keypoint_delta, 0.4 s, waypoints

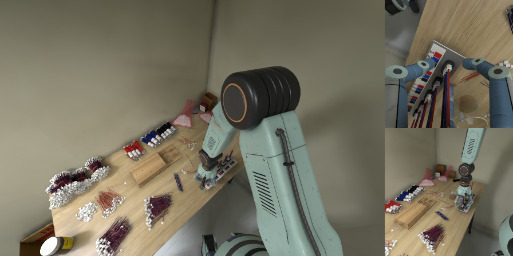R 73 745 288, 0 100 0, -64 0 77, 53, tips 0 -35 147, 30 17 146, -30 17 147. Base. Camera 796, 0 76 65, 100 0 0

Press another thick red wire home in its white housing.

R535503528503500497497500504t500500500i500500500m500500500 B500500500
